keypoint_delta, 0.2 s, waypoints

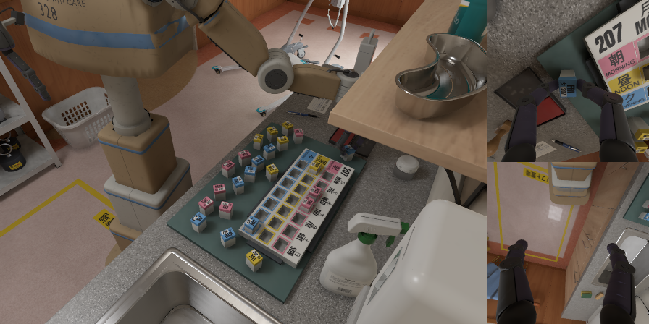R -491 366 601, 0 100 0, 94 0 -35, 126, tips 0 -74 146, 0 74 147. L 350 678 748, 0 100 0, -90 0 -43, 23, tips 0 20 146, 0 -20 147. Base. Camera 1640, 1 70 71, 100 -1 0

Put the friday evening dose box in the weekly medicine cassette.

R500500500 L497495499515500506486500493t500494497i500512495 B500500500
